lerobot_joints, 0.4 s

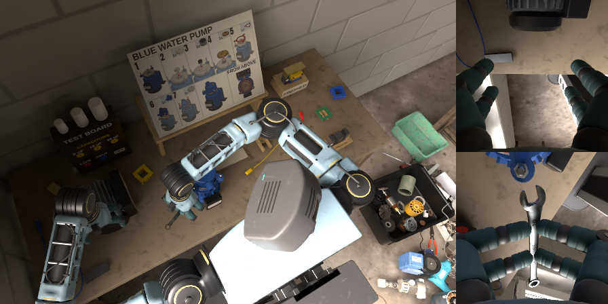R joints 96 -9 -92 93 95 -87 -105, 303 141 970, 0 0 -100, -89 -45 0, 4, tips 19 -8 107, 19 12 110, -19 10 110, -19 -7 106. L joints 131 95 -116 128 96 -103 124, 342 369 1023, 0 0 -100, -1 -100 0, 86, tips 19 51 131, 19 -51 131, -19 -51 131, -19 51 132. Torso joints 692. Base. Camera -33 219 2009, 38 -25 -89, -48 -87 4
{"right_j1.pos": 95.6, "right_j2.pos": -9.3, "right_j3.pos": -92.0, "right_j4.pos": 92.7, "right_j5.pos": 95.2, "right_j6.pos": -86.8, "right_j7.pos": -104.8, "right_grip.pos": 3, "right_thumb_x.pos": 18.6, "right_thumb_y.pos": -8.0, "right_thumb_z.pos": 106.6, "right_index_x.pos": 18.6, "right_index_y.pos": 11.7, "right_index_z.pos": 110.2, "right_middle_x.pos": -18.6, "right_middle_y.pos": 10.0, "right_middle_z.pos": 109.7, "right_ring_x.pos": -18.6, "right_ring_y.pos": -6.8, "right_ring_z.pos": 106.4, "left_j1.pos": 130.6, "left_j2.pos": 95.0, "left_j3.pos": -116.2, "left_j4.pos": 128.0, "left_j5.pos": 96.1, "left_j6.pos": -103.1, "left_j7.pos": 124.0, "left_grip.pos": 77, "left_thumb_x.pos": 18.6, "left_thumb_y.pos": 51.3, "left_thumb_z.pos": 131.1, "left_index_x.pos": 18.6, "left_index_y.pos": -50.8, "left_index_z.pos": 131.4, "left_middle_x.pos": -18.6, "left_middle_y.pos": -51.1, "left_middle_z.pos": 130.8, "left_ring_x.pos": -18.6, "left_ring_y.pos": 50.6, "left_ring_z.pos": 131.5, "t1.pos": 692.2, "forward.pos": 0.0, "left.pos": 0.0, "turn_left.pos": 0.0}

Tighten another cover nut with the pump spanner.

{"right_j1.pos": 95.6, "right_j2.pos": -9.3, "right_j3.pos": -91.9, "right_j4.pos": 92.7, "right_j5.pos": 95.2, "right_j6.pos": -86.8, "right_j7.pos": -104.8, "right_grip.pos": 0, "right_thumb_x.pos": 18.6, "right_thumb_y.pos": -4.2, "right_thumb_z.pos": 105.0, "right_index_x.pos": 18.6, "right_index_y.pos": 1.5, "right_index_z.pos": 101.0, "right_middle_x.pos": -18.6, "right_middle_y.pos": 0.0, "right_middle_z.pos": 100.7, "right_ring_x.pos": -18.6, "right_ring_y.pos": -2.0, "right_ring_z.pos": 103.8, "left_j1.pos": 130.6, "left_j2.pos": 95.0, "left_j3.pos": -116.2, "left_j4.pos": 128.0, "left_j5.pos": 96.1, "left_j6.pos": -103.1, "left_j7.pos": 124.1, "left_grip.pos": 78, "left_thumb_x.pos": 19.3, "left_thumb_y.pos": 50.7, "left_thumb_z.pos": 130.9, "left_index_x.pos": 18.6, "left_index_y.pos": -51.0, "left_index_z.pos": 131.4, "left_middle_x.pos": -18.6, "left_middle_y.pos": -52.1, "left_middle_z.pos": 130.6, "left_ring_x.pos": -18.6, "left_ring_y.pos": 51.7, "left_ring_z.pos": 131.3, "t1.pos": 692.2, "forward.pos": 0.0, "left.pos": 0.0, "turn_left.pos": 0.0}
